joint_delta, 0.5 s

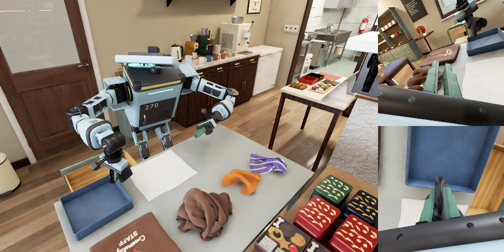R joints 118 50 -93 73 90 -102 78, 552 -423 969, -18 -12 -98, -80 -55 21, 13. L joints 91 48 -82 112 -152 0 -174, 540 31 1030, 45 -89 -5, -72 -33 -61, 11. Torso joints 425. Base. Camera 1312 -496 1649, -73 45 -51, 52 85 0

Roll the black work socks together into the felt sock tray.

R487565459462465512385496 L504501500502501502501500 T498 B500500500
